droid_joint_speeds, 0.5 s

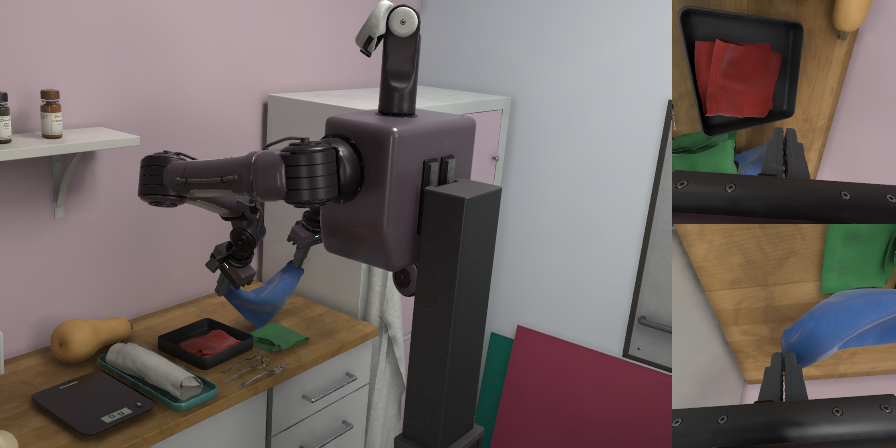R joints 3 -3 13 108 -28 -88 15, 521 -262 1051, 37 -1 -93, 1 100 0, 2. L joints 81 19 -109 95 -51 -39 67, 533 3 1036, 53 -10 -84, 84 2 53, 2. Torso joints 940. Base. Camera -739 1156 1708, 60 -75 -27, -77 -64 6

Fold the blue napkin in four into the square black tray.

[0.09, 0.01, -0.02, -0.05, 0.02, -0.04, 0.00, 0.97, 0.02, 0.02, 0.02, -0.04, 0.01, 0.06, -0.05, 0.98, 0.000, 0.000, 0.000, 0.000]
